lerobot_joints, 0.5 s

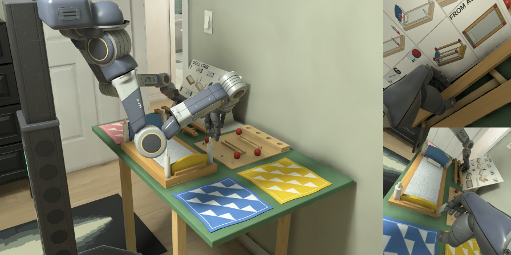R joints 49 28 -37 93 57 -108 -73, 423 -228 212, 0 0 -100, 17 99 0, 46, tips 15 16 124, 21 77 126, 4 77 125, -13 77 121, -28 80 109. L joints 18 32 9 46 14 -44 -31, 601 366 31, 0 0 -100, -100 -5 0, 21, tips 16 -29 124, 20 -65 125, 4 -64 125, -13 -63 122, -28 -62 109. Torso joints 671. Base. Camera -229 -1321 783, 42 82 -40, 89 -46 0
{"right_j1.pos": 49.4, "right_j2.pos": 27.7, "right_j3.pos": -37.1, "right_j4.pos": 92.8, "right_j5.pos": 57.4, "right_j6.pos": -108.2, "right_j7.pos": -73.1, "right_grip.pos": 48, "right_thumb_x.pos": 14.7, "right_thumb_y.pos": 16.2, "right_thumb_z.pos": 124.0, "right_index_x.pos": 21.1, "right_index_y.pos": 77.4, "right_index_z.pos": 125.6, "right_middle_x.pos": 4.4, "right_middle_y.pos": 77.1, "right_middle_z.pos": 125.5, "right_ring_x.pos": -13.0, "right_ring_y.pos": 77.2, "right_ring_z.pos": 121.4, "right_little_x.pos": -27.7, "right_little_y.pos": 79.6, "right_little_z.pos": 109.5, "left_j1.pos": 18.1, "left_j2.pos": 31.7, "left_j3.pos": 8.6, "left_j4.pos": 45.9, "left_j5.pos": 13.7, "left_j6.pos": -44.0, "left_j7.pos": -30.7, "left_grip.pos": 22, "left_thumb_x.pos": 15.5, "left_thumb_y.pos": -28.6, "left_thumb_z.pos": 124.1, "left_index_x.pos": 20.4, "left_index_y.pos": -65.0, "left_index_z.pos": 125.1, "left_middle_x.pos": 3.7, "left_middle_y.pos": -64.1, "left_middle_z.pos": 125.1, "left_ring_x.pos": -12.8, "left_ring_y.pos": -62.7, "left_ring_z.pos": 121.8, "left_little_x.pos": -27.9, "left_little_y.pos": -61.9, "left_little_z.pos": 109.4, "t1.pos": 670.9, "forward.pos": 0.0, "left.pos": 0.0, "turn_left.pos": 0.0}

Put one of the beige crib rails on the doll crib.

{"right_j1.pos": 49.4, "right_j2.pos": 27.7, "right_j3.pos": -37.1, "right_j4.pos": 92.8, "right_j5.pos": 57.4, "right_j6.pos": -108.2, "right_j7.pos": -73.2, "right_grip.pos": 48, "right_thumb_x.pos": 14.8, "right_thumb_y.pos": 15.9, "right_thumb_z.pos": 124.0, "right_index_x.pos": 21.0, "right_index_y.pos": 77.5, "right_index_z.pos": 125.6, "right_middle_x.pos": 4.4, "right_middle_y.pos": 77.1, "right_middle_z.pos": 125.4, "right_ring_x.pos": -13.0, "right_ring_y.pos": 77.4, "right_ring_z.pos": 121.4, "right_little_x.pos": -27.7, "right_little_y.pos": 79.5, "right_little_z.pos": 108.7, "left_j1.pos": 17.5, "left_j2.pos": 30.1, "left_j3.pos": 8.4, "left_j4.pos": 54.0, "left_j5.pos": 12.3, "left_j6.pos": -50.1, "left_j7.pos": -28.0, "left_grip.pos": 6, "left_thumb_x.pos": 14.8, "left_thumb_y.pos": -45.7, "left_thumb_z.pos": 119.1, "left_index_x.pos": 20.2, "left_index_y.pos": -55.6, "left_index_z.pos": 122.6, "left_middle_x.pos": 4.1, "left_middle_y.pos": -59.8, "left_middle_z.pos": 123.9, "left_ring_x.pos": -12.5, "left_ring_y.pos": -60.6, "left_ring_z.pos": 121.0, "left_little_x.pos": -27.9, "left_little_y.pos": -61.9, "left_little_z.pos": 109.4, "t1.pos": 670.9, "forward.pos": 0.0, "left.pos": 0.0, "turn_left.pos": 0.0}
